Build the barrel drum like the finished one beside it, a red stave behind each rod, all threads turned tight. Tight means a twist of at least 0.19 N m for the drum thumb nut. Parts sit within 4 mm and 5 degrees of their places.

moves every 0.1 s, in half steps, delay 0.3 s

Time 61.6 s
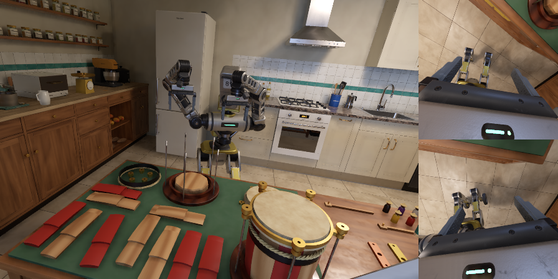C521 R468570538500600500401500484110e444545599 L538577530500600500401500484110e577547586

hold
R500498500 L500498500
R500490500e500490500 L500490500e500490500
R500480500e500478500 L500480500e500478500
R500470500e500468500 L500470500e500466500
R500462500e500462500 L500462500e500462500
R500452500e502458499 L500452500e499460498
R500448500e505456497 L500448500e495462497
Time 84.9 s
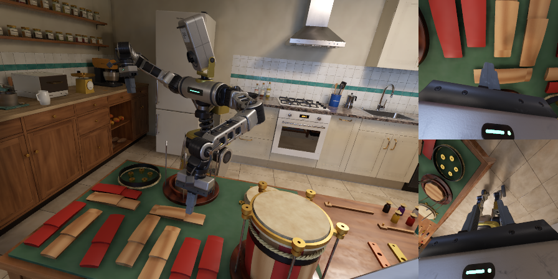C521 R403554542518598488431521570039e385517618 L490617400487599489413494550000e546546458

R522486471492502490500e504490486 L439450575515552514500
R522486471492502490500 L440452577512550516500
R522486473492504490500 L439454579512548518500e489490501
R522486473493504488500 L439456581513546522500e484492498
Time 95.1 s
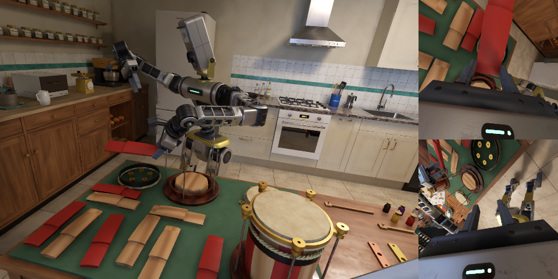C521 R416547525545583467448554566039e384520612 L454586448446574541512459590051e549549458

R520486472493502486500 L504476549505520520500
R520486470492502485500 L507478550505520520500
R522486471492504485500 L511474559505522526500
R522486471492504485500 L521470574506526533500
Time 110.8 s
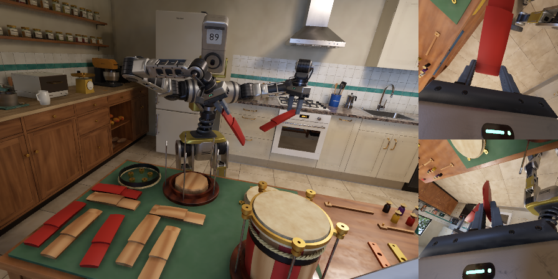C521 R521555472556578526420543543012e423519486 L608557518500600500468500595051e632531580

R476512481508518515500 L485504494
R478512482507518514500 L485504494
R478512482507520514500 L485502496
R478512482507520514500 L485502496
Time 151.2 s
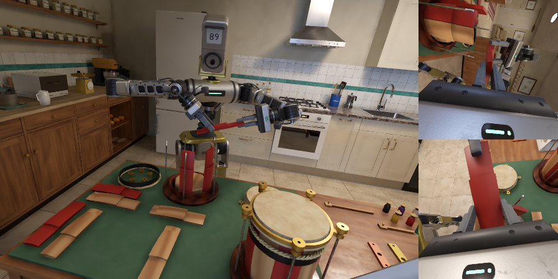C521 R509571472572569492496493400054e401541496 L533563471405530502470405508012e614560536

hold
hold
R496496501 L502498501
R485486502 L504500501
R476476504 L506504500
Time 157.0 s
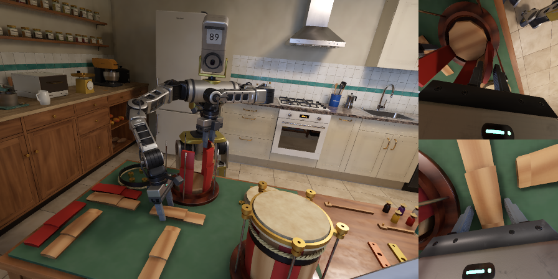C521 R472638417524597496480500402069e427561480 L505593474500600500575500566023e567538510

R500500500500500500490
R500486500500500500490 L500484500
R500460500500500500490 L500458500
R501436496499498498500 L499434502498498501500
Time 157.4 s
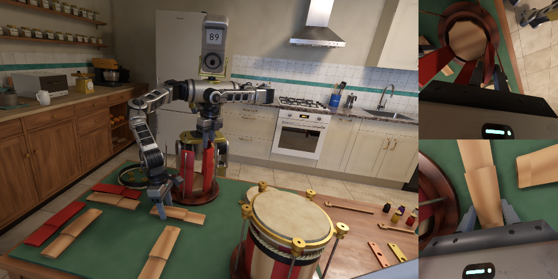C521 R472638417524597495480500402054e427561480 L505593474500600500575500566023e567538510

R504426493497492497500 L501422504493496504500
R507416489492484492500 L504424509488492507500e525454513
R512400485489474487500 L507430514483490510500
R514386487486466484500 L506442516481490509503
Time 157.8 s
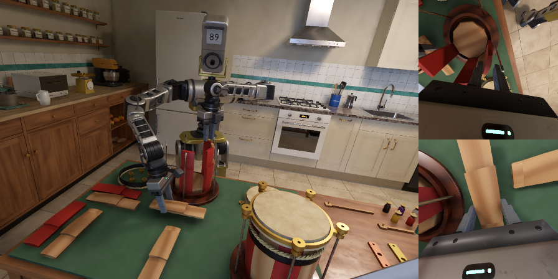C521 R472627416525597495482500402054e425556480 L505580474499600498574502567023e568532511

R518380496484460483500e482460506 L506454516485490510500
R518382509484458483500 L509454521485490510505
R519386522486458484500 L514442533480488513500
R520394534487458486500 L517426546474484520506
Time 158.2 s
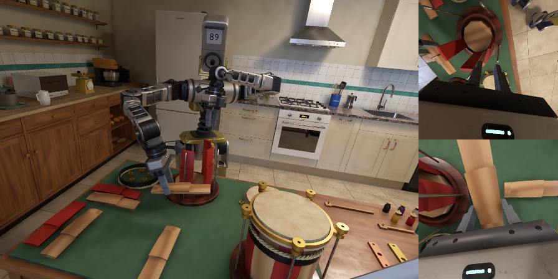C521 R475604414537593493505490401054e421549481 L506568477492599485568516572026e576525515

R522404547489460487500 L522416558471482523500
R525412561492460485500e477478517 L527414563470480525505e569458552
R527416576493456486500e477478517 L525414563470482527500
R529420591498454485500e479484515 L520422555475484524500
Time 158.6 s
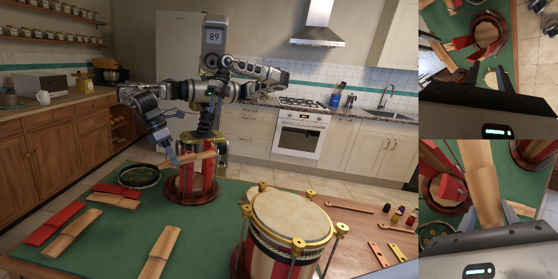C521 R479581421548588497533479408054e416543484 L510553486483592466556538573037e588518521

R533432602504456486500e484488512 L518436542480488520500
R535446609510456486500 L512458526488492513500
R537460616516456486500
R540474612524458488500
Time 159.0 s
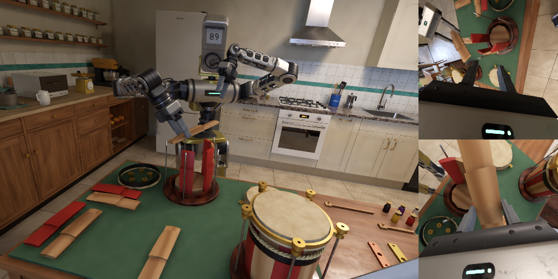C521 R485565440555582512558472424054e411539487 L514536498473580446539561569042e599511532

R540490604530462489500 L498502499500500500500
R537500585531468492500 L500500500
R530506560528478495500e521506485
R528512543530482496500
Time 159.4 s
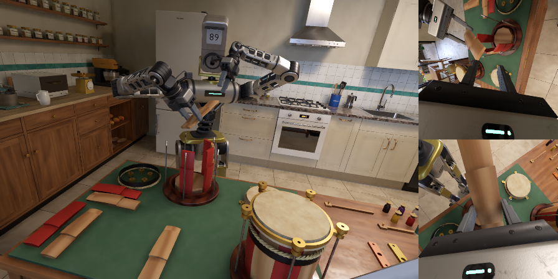C521 R492558463554573541577476441054e412541487 L515534499472578443536563568042e600510534

R532520535538484496500
R535528530542484497500
R537530518544486499500
R527522507533490501500
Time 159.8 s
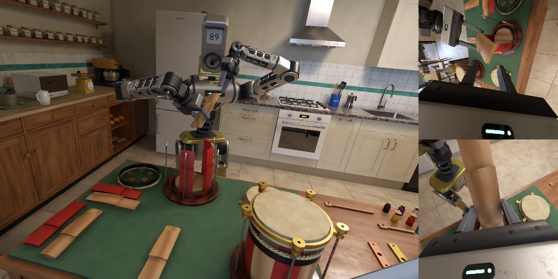C521 R498561475548559565585487449054e417544483 L515534499472577443536563568042e600510534

R514512502516496500500
hold
hold
hold
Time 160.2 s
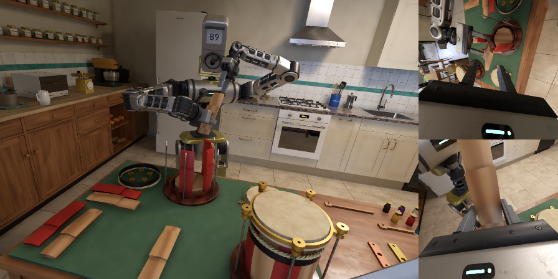C521 R504565477542542580589499454054e426550479 L515534499472577443536563568042e600510534

hold
L493516488
L487532478
L487538472
L488534474
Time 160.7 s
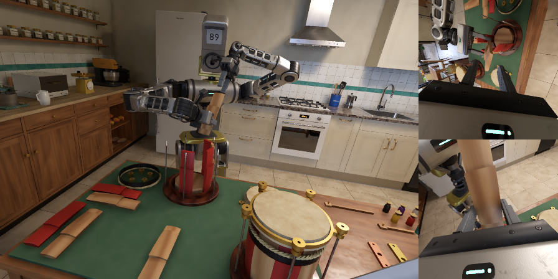C521 R504565477543542580589499454054e426550479 L515534499472577443536563568042e600511533

L490526483
L492518490
L495508495
hold
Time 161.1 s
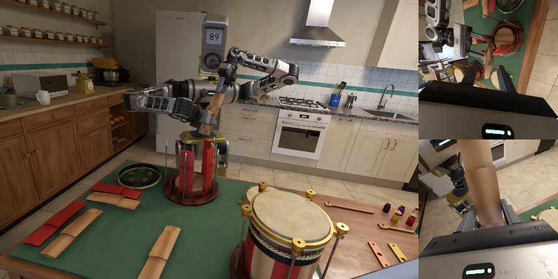C521 R504565477543542580589498454054e426550479 L512542494472578443536563569042e598514530

hold
L502500501501500498460
L502500501501500498460
L500500500500500500461
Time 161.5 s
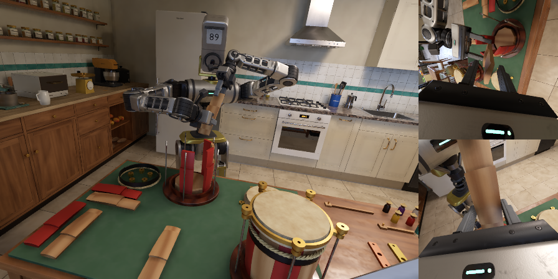C521 R504565477543542580589498454054e426550479 L511543493472577443536563568042e598515529

hold
hold
hold
R500500500500500500521
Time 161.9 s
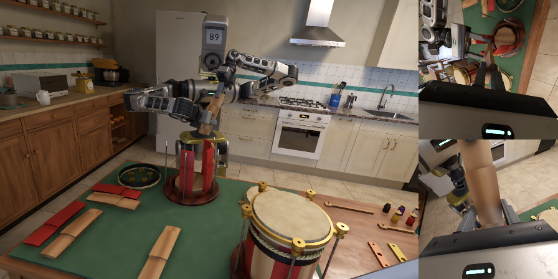C521 R504565477542542580589499454054e426550479 L512543493472578443537563568012e597515529

hold
hold
hold
R495496495
R490490485 L501500502
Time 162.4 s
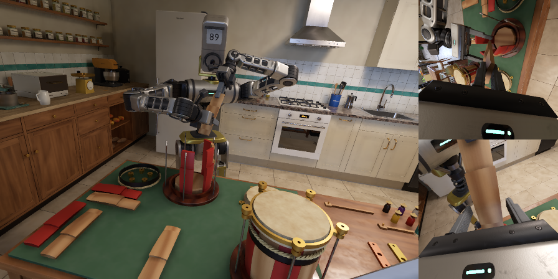C521 R504565477542542580589499454075e426550479 L512544493472578444537563569012e597515529

R486486474 L504504507
R484482467 L507506512
R475482460499502504500 L504502509503496505500
R467484454497506512500e509478498 L498496506510486511500
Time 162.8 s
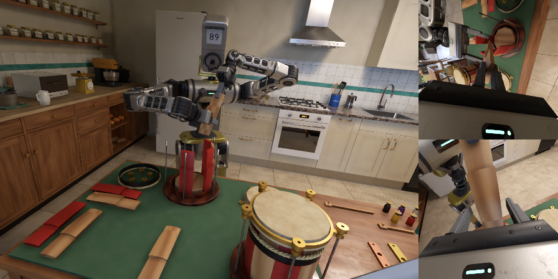C521 R502564474542542580589499454075e427549479 L512544493472578444537563569012e598515529

R461492454497510518500e504476499 L493490504514476516500
R460504464500514525500e498478499 L490488506517470521500
R460512473499516529500 L490490506519468522500
R463512476497516528500 L492492506518470519500
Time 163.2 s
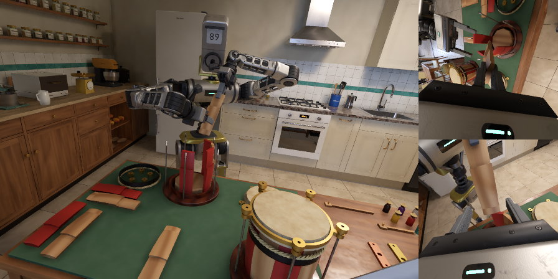C521 R496561465542546578587504450075e429545478 L512544495472579446525561575012e598514529

R463514476497516528500 L493496504514474516500
R463514476497518526500 L495496503511480513500
R463514476497518526500 L495498503511482511500
R463514478498518524500 L493498504511480511500
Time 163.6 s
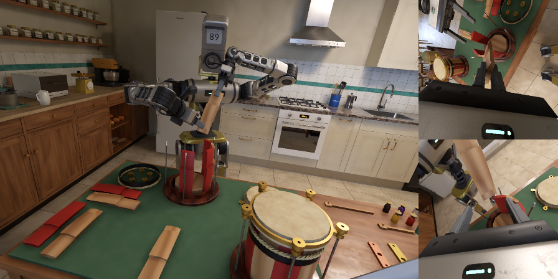C521 R488563459541556572577520440075e426542479 L510542496472582449499553585012e596513529

R463514478498518524500 L493500504513476514500
R461516477496520524500 L490502506516470517500
R461516477496520524500e485484510 L490504506520464518500
R460516479496520524500 L490504506522462518500e488490499
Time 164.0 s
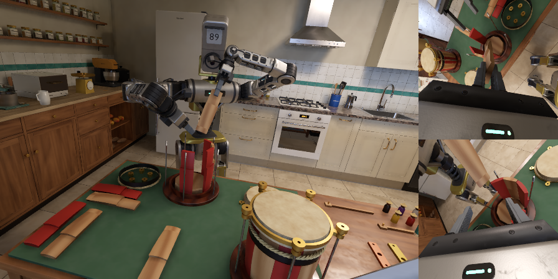C521 R480566453539565565564532430075e424541480 L509542497472583452481544588012e594513528

R451518474495526526500 L490506506522462518500e490492499
R437526464493536533500 L490508506520462518500e488494499
R421534456492544539497 L488510505521460516500e488494497
R411538455491550541500 L488512505521460516500
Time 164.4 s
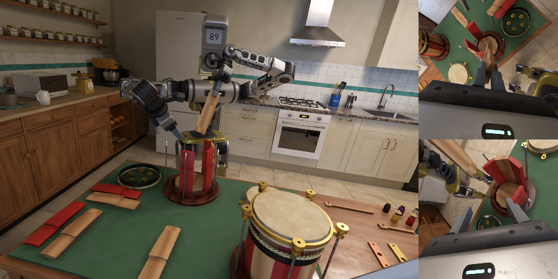C521 R471570448536574556544539419075e420538482 L506543498473586458453526584012e592511527

R409540455490554539500 L488514505521460516500
R409542455486556536500 L491516504521460514500
R407544454485556533500 L491516502522458512500
R406546456485558531500 L491518504520458512500
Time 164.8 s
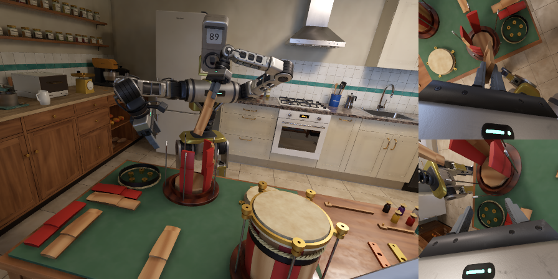C521 R453578438530587538501540408072e414537486 L504545499474589463428507569012e589510526

R406548458484560527500 L491520504518458511500
R408548459481560524500e468508527 L491520502518458511500
R411546460480560520500e470508527 L492522500520458510500
R417544461479560517500e473510522 L492522500520456510500
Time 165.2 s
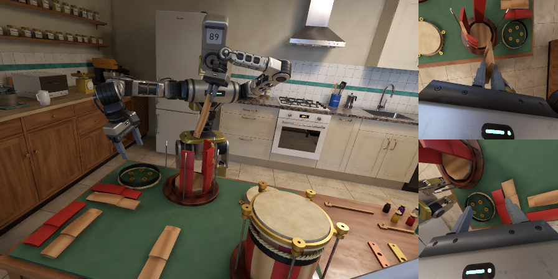C521 R433587428521596516455525414072e408539490 L502549500476592469410491543012e586510525

R426542466480552513500e478512519 L492524500519456507500
R445534475483540508500e484510514 L490524497517456507500
R458524480486532505497 L493526496517456505500e482496499
R462522481489528503497 L493524496517456505500
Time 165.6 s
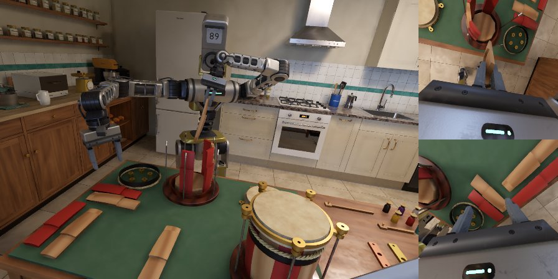C521 R416597420511599495421506439072e402541495 L500554499479595475402481511012e583510524

R461524483489528503500 L493526496515456504500
R463524484487528503500 L493528494515456504500
R465524482487528503500 L493528494516456502500
R465524482487528501500 L494528492515454500500
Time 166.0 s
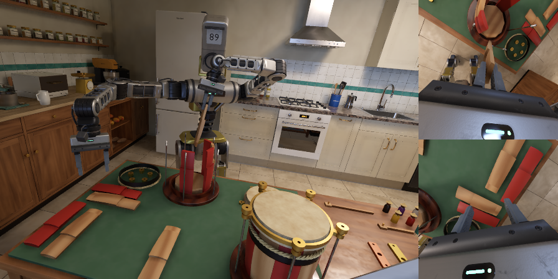C521 R407602416507598484409499459069e400543497 L499560498483597481405478476012e579510523

R463524484485528500500 L494528490515454500500
R463524484485528500500 L495528488513454499500
R467524485486528498500 L495528488513454499500e474498495
R469524485486528498500 L495528486513454497500
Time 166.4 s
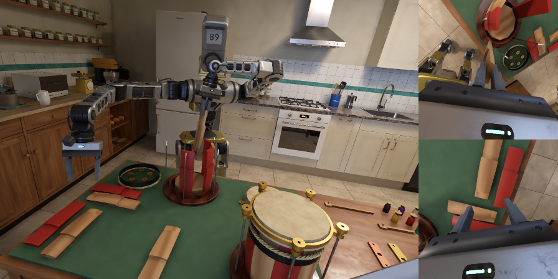C521 R399608412501596473402495479069e398545498 L497566497487598487419482444012e574511521

R469524485484526498500 L496528484511454497500
R471524484484526498500 L496530484510454494500
R471526484485524496500 L496528482510454494500
R473528486485522496500 L496526482510456494500
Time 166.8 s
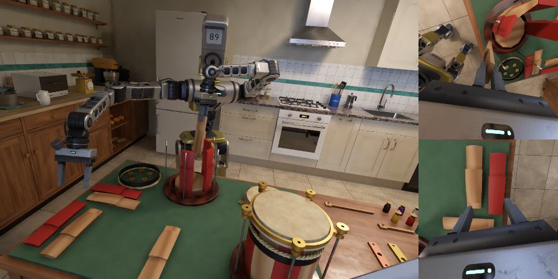C521 R393613408496593463400496500069e397547499 L496572494493599493443490419012e569511519

R480536490488518497500 L496524482507460496500
R489548495494512498500 L498520483503468495500
R497544497 L499514489503478497500
R498524499
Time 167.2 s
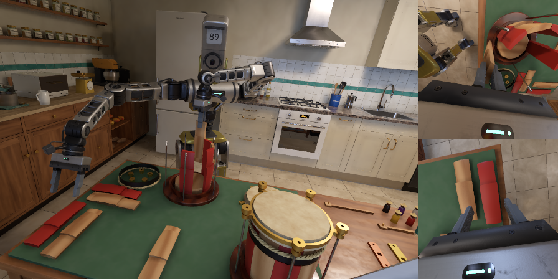C521 R387619405492589455401499516069e397550499 L496578490498600499472498404012e563514517

L500500500
L500498500500500500500
hold
hold
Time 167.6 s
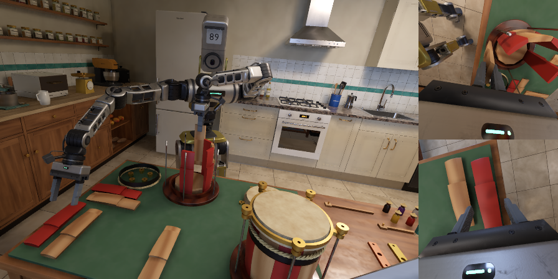C521 R386625405491588454402500518069e399553498 L495580489500600500482500402012e561515517

hold
R502518499 L497508481
R502536499 L493514463
R503544497e516512486 L492520459
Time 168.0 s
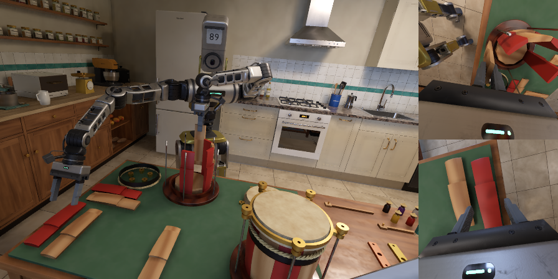C521 R386625405491589454402500518069e399553498 L495580489500600500482500402012e561515517

R501542498 L494520467
R500536500 L499522479
R499536502 L501522490500502500500
R500522500 L501524496500504500500e494504498
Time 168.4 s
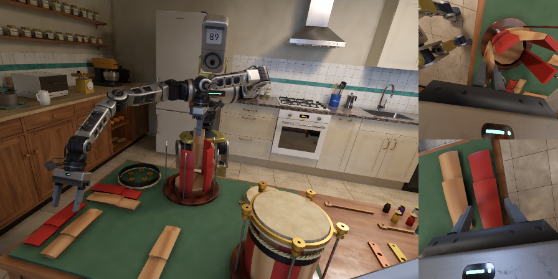C521 R387633405491589454402500518069e402556495 L494584481500600500482500402012e558519515

L501526498e496504499
L502528499500502500500
L502526499500502500500
L502516501500502500500
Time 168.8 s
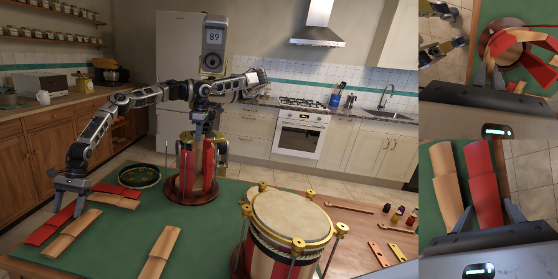C521 R387638405491589454402500518069e403559494 L494589480500600500480500402012e557521514

hold
L500502500
hold
R500500500500500500460 L500502500501500498511
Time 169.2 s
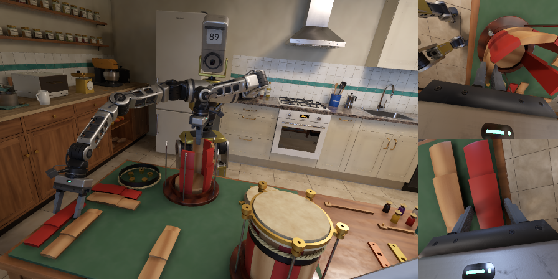C521 R387638405491589454402500518069e403559494 L495593480499600500479500402012e557523513

R500500500500500500460
R500500500500500500460
R500500500500500500490
R498496499500500500490 L500496500
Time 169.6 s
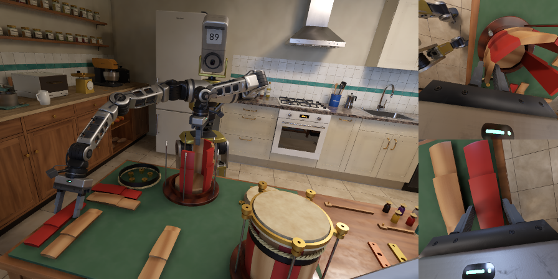C521 R387638405491589454402500518054e403558494 L495593480500600501479501402023e557523513

R498474499500500500490 L500478500
R502448499 L500458500
R516436500502492499500 L500446500
R531434500506482500500 L502444501499502502500
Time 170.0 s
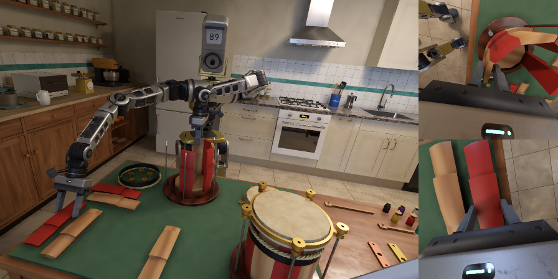C521 R387636405491589454402500518054e403557495 L495591480500600501479501402023e557522514

R556430501513466497500 L504452499496508507500
R579426505518454496500 L506462500495512511500
R595424509516446494500e503470495 L508470502495514511500
R600426514515444492500e508472492 L506476502495514511500
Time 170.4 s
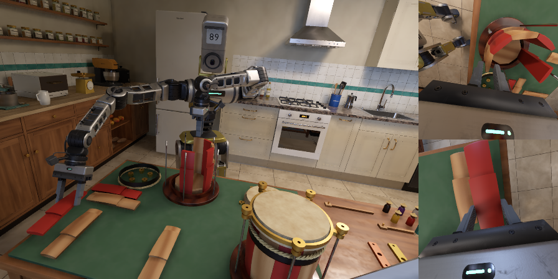C521 R393622405498591458400500505054e400551497 L495580480498600499476499403023e559518515

R600428521513444489500e508478492 L508478502495512511500
R601428525510444486500e508478494 L510478503495512509500
R601430531506444485500 L510478501494512509500
R602432538505446483500 L510478503493514511500
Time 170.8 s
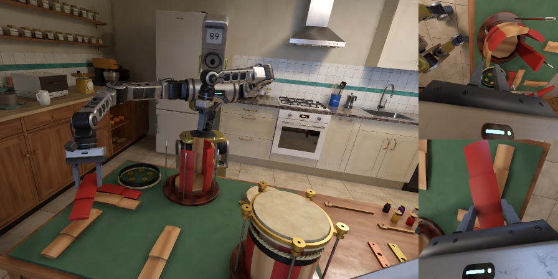C521 R414606409517594472406507466054e401546496 L497574480490599496467492406023e566516516

R603436542503448480500 L512478503493512511500
R602438546499450479500 L514480502493512511503
R600440552496452478500 L514480502493514511500e534494511
R599442556494452476500 L516478502493514511503
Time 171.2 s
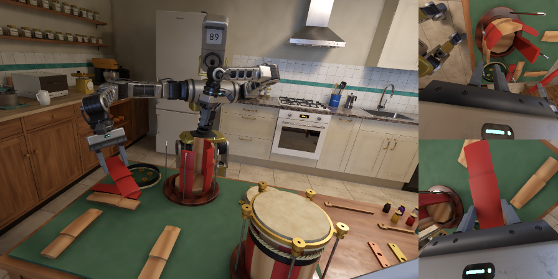C521 R435592417537592487429519432054e401542495 L499570480482598492460485410023e573515518

R598444559493454473500e494494507 L524470504488518513500
R597448563493456471500e494496509 L531462506485524519504
R596450567489458470500e495498505 L542456507480528521500
R595454571487460470500 L549452509475532522504
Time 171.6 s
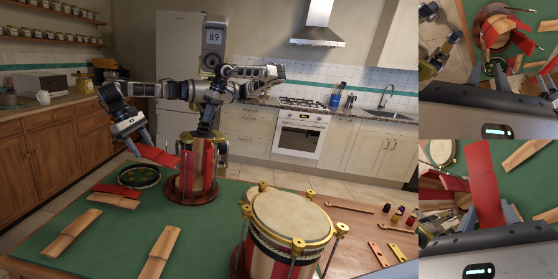C521 R456579429554584500461525412054e400542496 L502564481473595488451475416029e582514521

R594456575486462469500 L553448510471534523500
R591460578486464469500 L555448511470532525504
R588462580484466467500 L557450511469530523500
R585464583483466464500 L557450511467530522500
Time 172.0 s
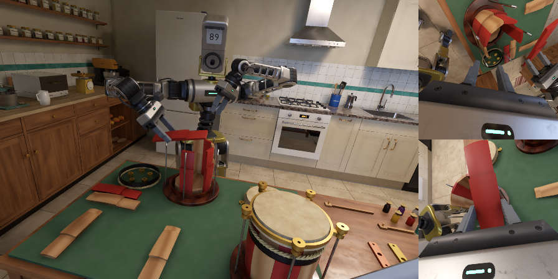C521 R476569445570571512494522403054e399542498 L512554483454586479440453436037e600519529

R580468586483468464500e494508507 L553450510466528520500
R575472584482472466500e497504503 L549450509468524520500
R562478570485478471500e500504500 L539456508471520515500
R545486556487484478500 L529466506476514512500
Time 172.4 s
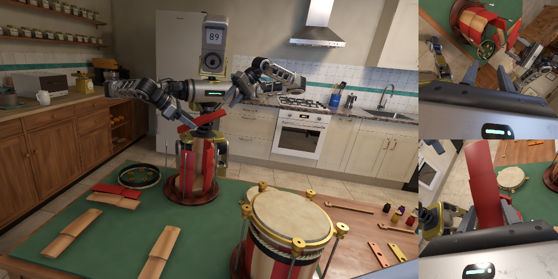C521 R494562463581554523523507403054e398544499 L524543486436571472438430464041e616528540

R525492531493492486500 L516482502488508507500
hold
hold
R499502498500500500500
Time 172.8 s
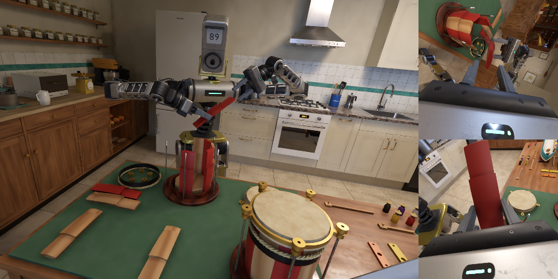C521 R504558475586543529535494407054e397545499 L531536487427560468442420483041e622534547

hold
hold
B500500499
B500500490
B500500473
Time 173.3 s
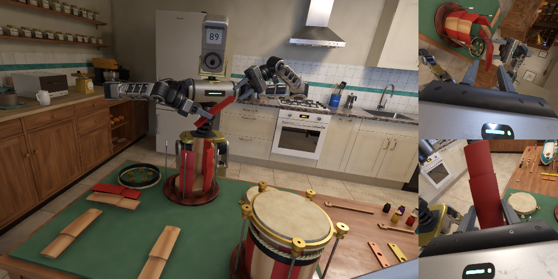C521 R504558475586542529535494407054e397545499 L531536487427560468442420483041e622534546

B500500455
R496498499 L496500501 B500500443
B500500438
B500500441
